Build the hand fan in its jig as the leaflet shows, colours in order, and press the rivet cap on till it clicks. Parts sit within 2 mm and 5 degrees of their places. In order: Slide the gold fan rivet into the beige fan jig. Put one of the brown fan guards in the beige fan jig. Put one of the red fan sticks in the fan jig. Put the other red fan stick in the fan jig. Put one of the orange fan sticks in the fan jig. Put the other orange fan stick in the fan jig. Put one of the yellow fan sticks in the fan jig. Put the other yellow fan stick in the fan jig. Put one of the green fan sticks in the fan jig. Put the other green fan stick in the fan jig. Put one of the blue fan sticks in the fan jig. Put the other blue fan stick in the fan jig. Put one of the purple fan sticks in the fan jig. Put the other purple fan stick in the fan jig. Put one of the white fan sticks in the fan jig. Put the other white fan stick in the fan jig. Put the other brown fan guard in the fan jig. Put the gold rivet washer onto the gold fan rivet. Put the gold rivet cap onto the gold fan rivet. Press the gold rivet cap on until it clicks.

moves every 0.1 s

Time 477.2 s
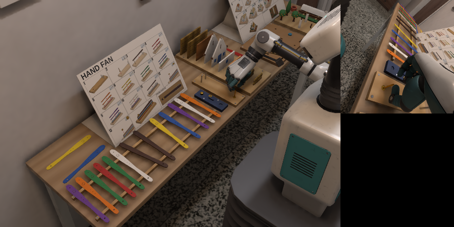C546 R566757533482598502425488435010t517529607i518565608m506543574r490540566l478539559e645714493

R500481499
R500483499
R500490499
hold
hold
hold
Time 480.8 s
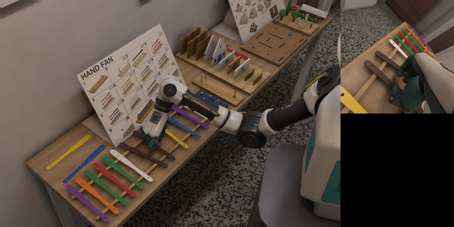C546 R487765465496600499448497414010t517529607i518565608m506543574r490540566l479539559e569732455

R473507472502502497500
R481505480502502498500
R487503486501501498500
R493501494
R498499497
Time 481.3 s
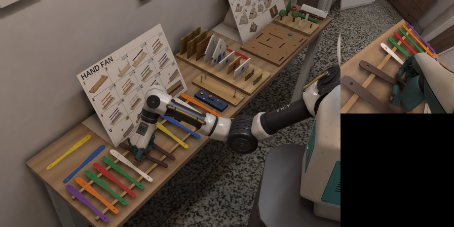C546 R479768458501600501447501415010t517529607i518565608m506543574r490540566l479539559e559728446

hold
hold
R501503500500501500500
R501507501
hold
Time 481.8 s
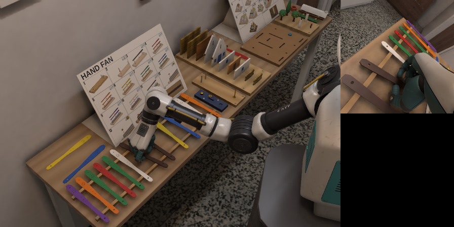C546 R479770458501600501446501416010t517529607i518565608m506543574r490540566l479539559e560728446

R500501499
hold
hold
Rt500505500i500495500
R501498499
Ri500495500
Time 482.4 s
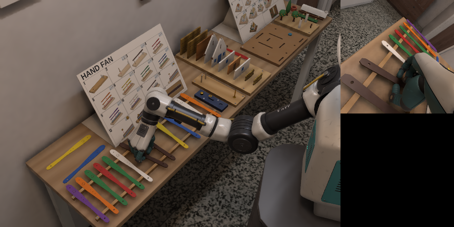C546 R479770458500600501446501416005t517533607i518561608m506543574r490540566l479539559e560728446

Ri501495500
Rt500501500i500495500
Rt500497500i500499500
Rt500499498i500499498m500500499r500500499l500500499
Rm500500497r500501498l500500498
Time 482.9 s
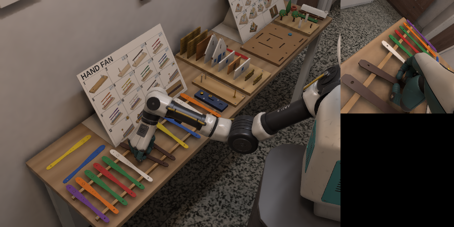C546 R479770458500600501446501416003t517533607i518558608m506543574r490540566l479539559e560728446

Rt501502499i501497499r500500497
Rm500500497l500501498
Rr500500498
hold
R501498499t500502499l500500499
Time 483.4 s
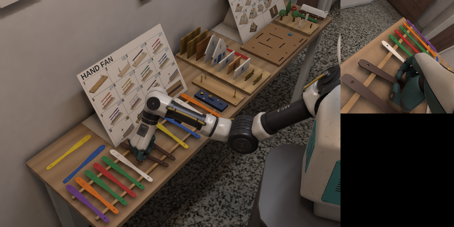C546 R479770458500600501446501416003t518533606i519558608m506543570r490540562l479540556e560728446

R501494499
R502490499
R505485502
R510484507
R518486518
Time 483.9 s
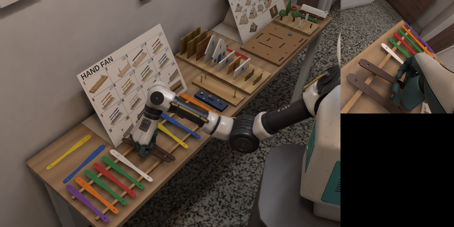C546 R482765460500600501446501416003t518533606i519558608m506543570r490540562l478540556e561729447

R525490528500501500500
R531491536500502500500
R535492539500502500500
R535492541500503500500
R535492540500503500500
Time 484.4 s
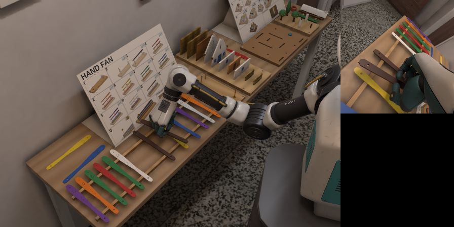C546 R498761480500600501443501418003t518533606i519558608m506543570r490540562l478540556e575732464

R535491540501502501500
R535491540501502501500
R534492540500503500500
R534492540500503500500
R535492540500502501500
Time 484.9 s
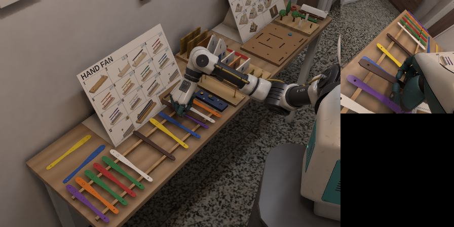C546 R516758502499600502439501421003t518533606i519558608m506543570r490540562l478540556e596726485

R535491540500502501500
R535491541500503500500
R535491541500503500500
R535492541500503500500
R535492540501502501500
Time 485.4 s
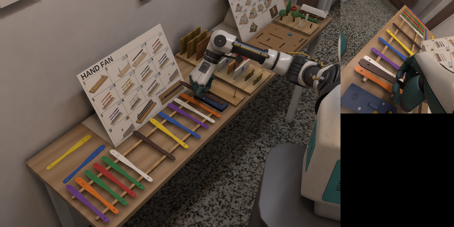C546 R534754524498600502435500424003t518533606i519558608m506543570r490540562l478540556e615709501

R535493540501502501500
R535494539500503500500
R530496533500503500500
R524498528501502500500
R518498520501502500500
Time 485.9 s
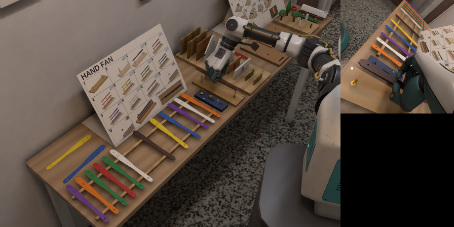C546 R550753542497600503432500426003t518533606i519558608m506543570r490540562l478540556e623696507

R513499512501502501500
R507498506501502500500
R503498501
R500498499500500500500
hold
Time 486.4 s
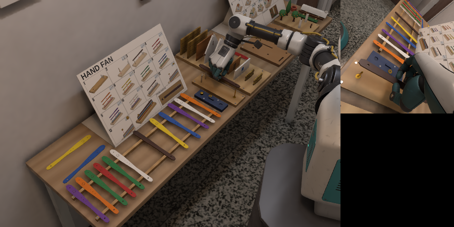C546 R552753545497600503431500428003t518533606i519558608m506543570r490540562l478540556e624693508

hold
R502505499501500501500
R503511500502499502500
R503512501502499502500
R503509500502499501500
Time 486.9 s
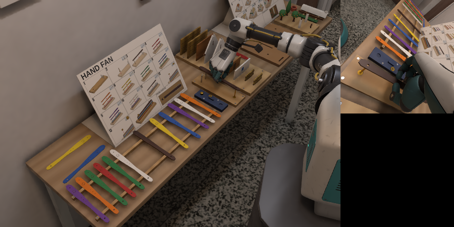C546 R553757546495600505432500427003t518533606i519558608m506543570r490540562l478540556e624695507

R502506499
R501503498
R500501498
R500501499
hold
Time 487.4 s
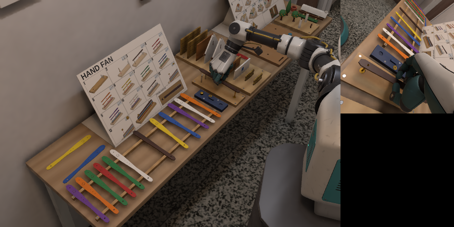C546 R553759546494600506432500427003t518533606i519558608m506543570r490540562l478540556e624697507

R499500500
R500501499499500499500
R500502498
R501500498499500499500
R501499499
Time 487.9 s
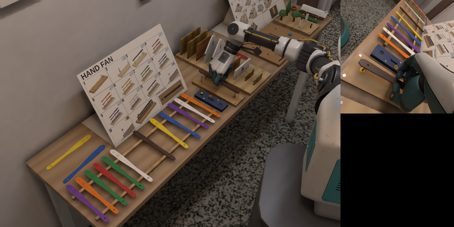C546 R553761546496600504432500427003t518533606i519558608m506543570r490540562l478540556e622699506

hold
hold
R501503498499500499500
R501509498498500498500
R500512498
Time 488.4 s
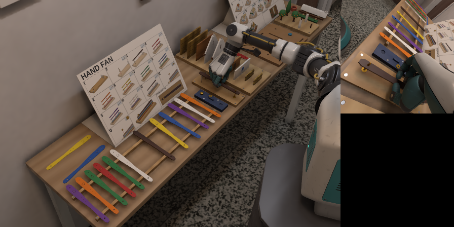C546 R553764546497600502432500427003t518533606i519558608m506543570r490540562l478540556e619701505

R499511499499500498500
R500510498
R501509498
R501506498
R501503499
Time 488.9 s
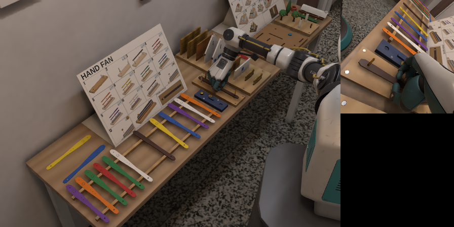C546 R553769546499600501432500427003t518533606i519558608m506543570r490540562l478540556e615706503

hold
R501499498t499501499i500497498m500501499
hold
hold
hold
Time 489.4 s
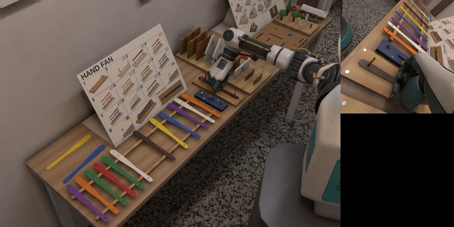C546 R553770546499600501432500427003t517533607i518558608m506544569r490540562l478540556e615706503

R501497499t500501500i500499500
Rt500499500i500501500
R500496498t500497500i500503500
R500493497t500495500i500505500
R499490497t500497500i499506500m500500502r500500502l500500501
R497487495t500499500i499504500m500499504l500499502
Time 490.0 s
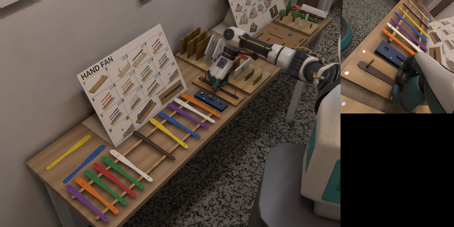C546 R553768546499600501432500427010t517529607i518563608m506544569r490540562l478540556e616705503

R494486491l501499503
R487489483m500500503r500500502
R480494474r500500502l500500502
R472497465l500500501
R467498459m500500501
